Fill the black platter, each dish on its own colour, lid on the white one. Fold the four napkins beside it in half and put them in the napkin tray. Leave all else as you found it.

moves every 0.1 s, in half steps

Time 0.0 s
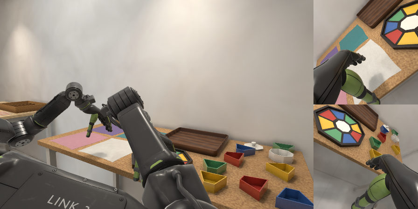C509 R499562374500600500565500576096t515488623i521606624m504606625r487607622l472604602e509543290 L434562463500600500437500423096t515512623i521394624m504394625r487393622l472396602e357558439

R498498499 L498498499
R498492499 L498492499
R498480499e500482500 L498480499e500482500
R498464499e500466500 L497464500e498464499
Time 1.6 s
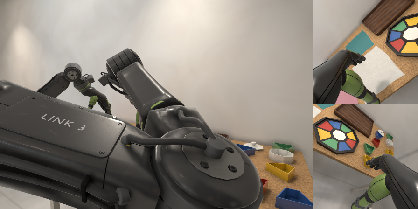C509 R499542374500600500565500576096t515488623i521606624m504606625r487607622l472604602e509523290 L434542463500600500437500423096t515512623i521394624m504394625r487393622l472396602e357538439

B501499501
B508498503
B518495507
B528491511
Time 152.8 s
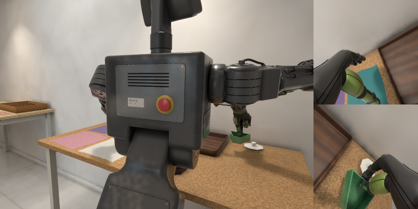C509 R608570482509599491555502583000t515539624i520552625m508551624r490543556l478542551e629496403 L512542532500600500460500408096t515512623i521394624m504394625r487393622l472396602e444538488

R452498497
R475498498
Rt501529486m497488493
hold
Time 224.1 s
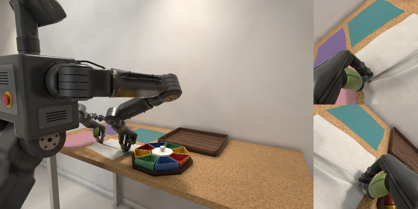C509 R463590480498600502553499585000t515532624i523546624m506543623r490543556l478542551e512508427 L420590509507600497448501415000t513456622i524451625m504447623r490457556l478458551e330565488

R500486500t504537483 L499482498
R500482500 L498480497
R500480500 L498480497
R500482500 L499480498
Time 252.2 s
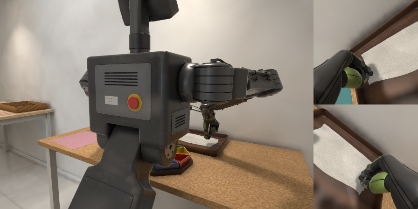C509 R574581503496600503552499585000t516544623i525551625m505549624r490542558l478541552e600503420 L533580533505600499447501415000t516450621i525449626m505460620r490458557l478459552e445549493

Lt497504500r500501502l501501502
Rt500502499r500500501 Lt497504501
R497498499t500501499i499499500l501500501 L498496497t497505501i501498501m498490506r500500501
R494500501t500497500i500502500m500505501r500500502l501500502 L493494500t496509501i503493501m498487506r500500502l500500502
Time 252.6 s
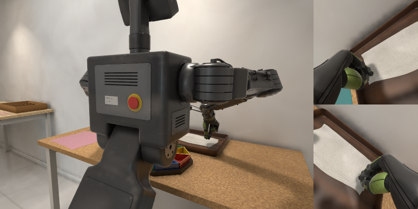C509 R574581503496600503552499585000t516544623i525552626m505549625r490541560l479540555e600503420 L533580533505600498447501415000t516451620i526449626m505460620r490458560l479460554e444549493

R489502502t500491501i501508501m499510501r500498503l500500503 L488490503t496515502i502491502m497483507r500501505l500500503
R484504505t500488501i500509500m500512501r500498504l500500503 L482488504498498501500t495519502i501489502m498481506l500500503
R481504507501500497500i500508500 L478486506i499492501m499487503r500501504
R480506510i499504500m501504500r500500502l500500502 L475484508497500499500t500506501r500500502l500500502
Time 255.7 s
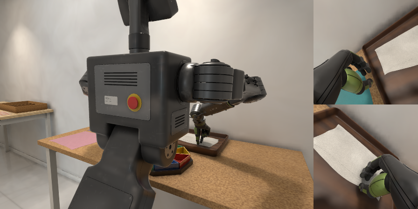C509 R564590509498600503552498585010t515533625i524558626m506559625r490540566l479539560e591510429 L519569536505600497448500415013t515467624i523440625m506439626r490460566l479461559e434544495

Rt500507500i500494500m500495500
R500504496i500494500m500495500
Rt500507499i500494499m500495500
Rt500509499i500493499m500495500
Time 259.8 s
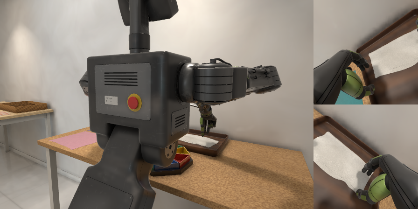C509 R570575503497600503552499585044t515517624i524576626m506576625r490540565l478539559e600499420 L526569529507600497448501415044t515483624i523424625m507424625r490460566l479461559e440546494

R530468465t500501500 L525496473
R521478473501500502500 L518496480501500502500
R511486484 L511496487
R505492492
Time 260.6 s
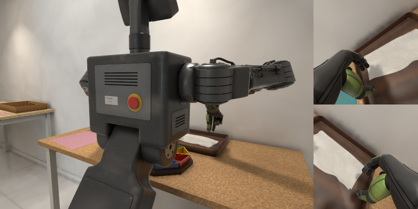C509 R576569497496600504552498585044t515517624i524577626m506577626r490540566l478539559e605496412 L531568524506600498448501415044t515483624i523424625m507424625r490460566l479461559e444547494

B500508500
B500518500
B500528500
B500537500
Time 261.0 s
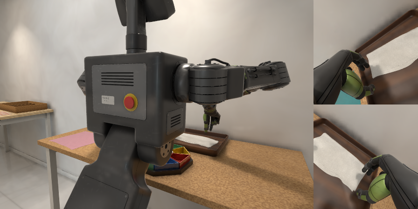C509 R571569499496600504553498585044t515517624i524577626m506577626r490540566l478539559e599496416 L527568527505600498448501415044t515483624i523424625m507424625r490460566l479461559e438547498

B500545500
B500552500
B500558499
B500561499
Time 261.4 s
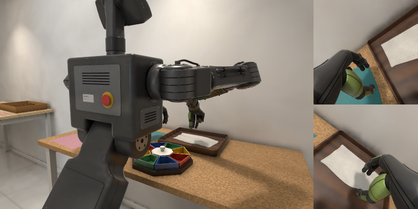C509 R552569511496600504553498585044t515517624i524577626m506577626r490540566l478539559e580496427 L508568539505600498448501415044t515483624i523424625m507424625r490460566l479461559e420547509

B500563500
B500564500
B501563500
B501560499
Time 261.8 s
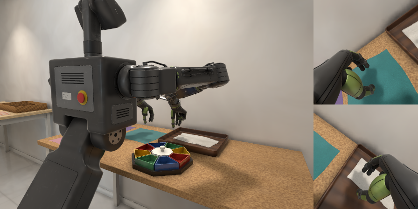C509 R529569526496600504553498585044t515517624i524577626m506577626r490540566l478539559e557496442 L484568553506600498447501415044t515483624i523424625m507424625r490460566l479461559e397547523

B500556500
B500551500
B500544500
B500535499
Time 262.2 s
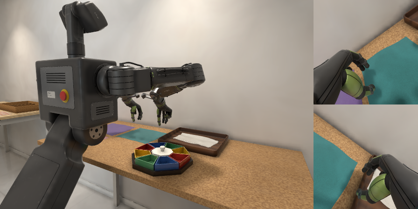C509 R510569537497600504553498585044t515517624i524577626m506577626r490540566l478539559e539496453 L465568565506600498447501415044t515483624i523424625m506424625r490460566l479461559e378547535

B500526500
B500516500
hold
hold
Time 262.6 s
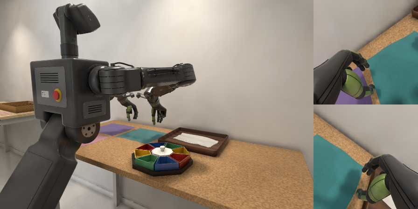C509 R503569542497600504553498585044t515517624i524577626m506577626r490540566l478539559e532496457 L459568569506600498447501415044t515483624i523424625m506424625r490460566l479461559e372547539

hold
hold
hold
hold
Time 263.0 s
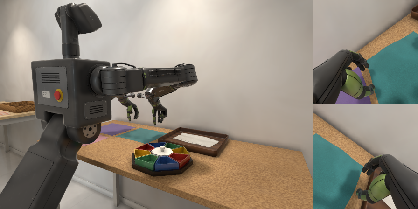C509 R504569541496600504553498585044t515517624i524577626m506577626r490540566l478539559e532496457 L460568568505600498447501415044t515483624i523424625m506424625r490460566l479461559e372547539

hold
hold
hold
R498508497 L499508498
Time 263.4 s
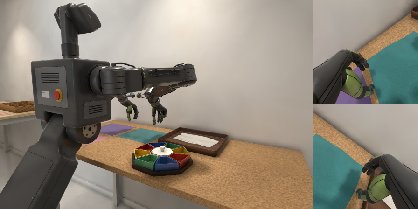C509 R504569541496600504553498585044t515517624i524577626m506577626r490540566l478539559e532496457 L459568569506600498447501415044t515483624i523424625m506424625r490460566l479461559e372547539

R496520498 L498520501
R493534497 L495532503
R492542495 L496540505
R492546495 L496546505
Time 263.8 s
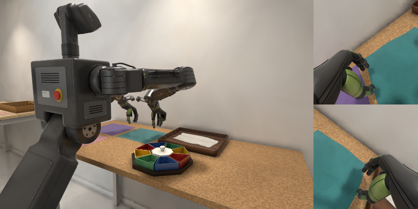C509 R503576541496600504553499585044t515517624i524577626m506577626r490540566l478539559e532500458 L459575569505600498447501415044t515483624i523424625m506424625r490460566l479461559e370549537

R494546494 L497546502
R495546496 L496548500
R496544498 L497544499
R497536499 L497534499
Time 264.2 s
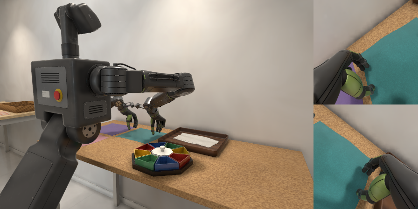C509 R502586540496600504553499585044t515517624i524577626m506577626r490540566l478539559e530506460 L458585570505600498447501415044t515483624i523424625m506424625r490460566l479461559e369553535

R499524498 L499522498
L499510498
hold
hold
R499498498
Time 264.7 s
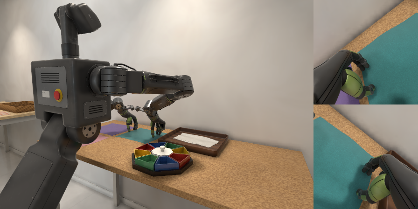C509 R502589540496600504553498585044t515517624i524577626m506577626r490540566l478539559e530508460 L458589570505600498447501415044t515483624i523424625m506424625r490460566l479461559e368554534

R499500498 L500498500
R499502498 L500502500
R499504498 L499502498
R499504498 L498502497
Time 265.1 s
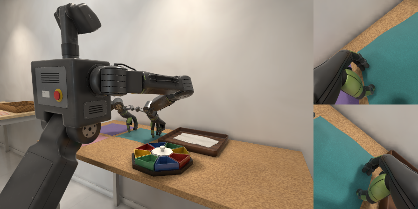C509 R502590540496600504553498585044t515517624i524577626m506577626r490540566l478539559e530509460 L458589570505600498447501415044t515483624i523424625m506424625r490460566l479461559e368554533

R500502500 L499502498
R500502500 L501504497
R499502498 L501504497
R499502498 L499502498
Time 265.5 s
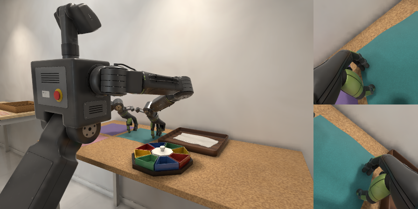C509 R502591540496600504553498585044t515517624i524577626m506577626r490540566l478539559e530510461 L458590570505600498447501415044t515483624i523424625m506424625r490460566l479461559e368554533

R499502498 L499502498
R499504498 L499504498
hold
hold
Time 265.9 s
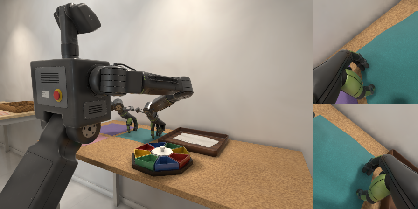C509 R502591540496600504553498585044t515517624i524577626m506576626r490540566l478539559e530510461 L458591570506600498447501415044t515483624i523424625m507424625r490460566l479461559e368555533

Rt500505501i500494500m500495500 Lt500495500i500504500m500504500
Rt500505500
Ri500494500m500494500 Li500504500m500504500
Rt500506500i500494500m500494500 Li500504500m500504500
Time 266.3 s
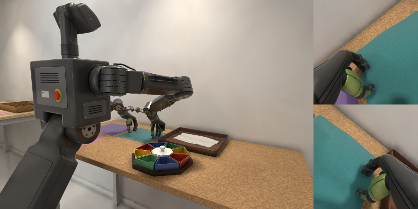C509 R502591540496600504553499585037t515518625i524570626m506572626r490540566l478539559e529510461 L458591570505600498447501415039t515482624i523428625m507427625r490460566l479461559e368555533

Ri500494500m500494500 Li500504500m500504500
Rt500501500i500494500 Lt500500501i500504500m500505500
Ri500494500m500494500 Li500504500m500505500
R501504497i500494500m500494500 Li500504500m500505500
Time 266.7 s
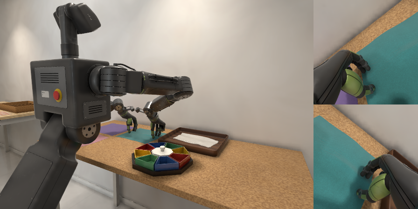C509 R502591541496600504553499585031t515517625i524562626m506565626r490540566l478539559e529510461 L458590570505600498447501415035t515482625i523433625m507432625r490460566l479461559e369554533

Ri500494500m500494500 Lt500499499i500504500m500505500
Ri500494499m500498499 Li500504500m500505500
Ri500493500 L498504497i500504500m500505500
Ri500494500 L498502497i500504500m500505500
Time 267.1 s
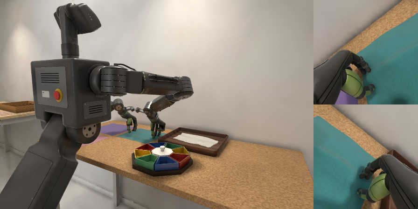C509 R502591541496600504553498585024t515520625i524555626m506563625r490540566l478539559e530510461 L458590571506600498447502415030t515482624i523438625m507436626r490460566l479461559e369554533

Ri499494500 Li500504500m500506500
Ri499493499 Li500504500m500506499
Rt501509499i499496498m500497499 Li500504500m499506499
Rt502524494i497491495m499490496r500501498l501500498 Li500504500m499506499
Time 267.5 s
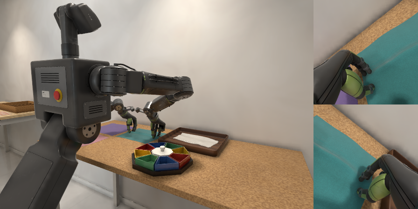C509 R502591540496600504553499585017t515522624i523547624m506561625r490540566l478539559e530510461 L458590571506600499447502415024t515481624i523443625m506441625r490460566l479461559e368555533

Rt504536488i496488493m499484493r500500497 L498504497i500505500m500505500
Rt504533487i496487494m499485493r500500497l501500497 L498504497i500505500m500505500
Ri496487494m500490496r500500497 Li500505500m500501500
R497500499t504521490i495485493r500500497l500500498 Li500505500m500499500
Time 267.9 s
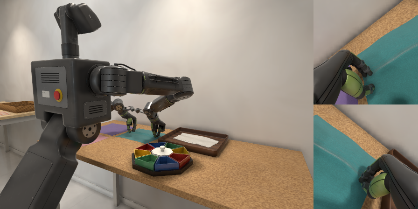C509 R502592540496600504553499585000t514541620i523545624m506548619r490540562l479539556e530510461 L459590571506600499447502415020t515481624i524448626m506443626r490460566l479461559e368555533

Rt504522489m500493498r500500497l500500498 Li500505499
R497502499t505524489m499492498r500500497l500501498 Lt501485498i498506497m499508497r500500499l500500499
Rt505525488m498492497l501501498 Lt502471493i497510495m499514494r500500497l500500497
R499502498t505526487m498491496r500501497l500501498 Lt504462486i496513492m498520490
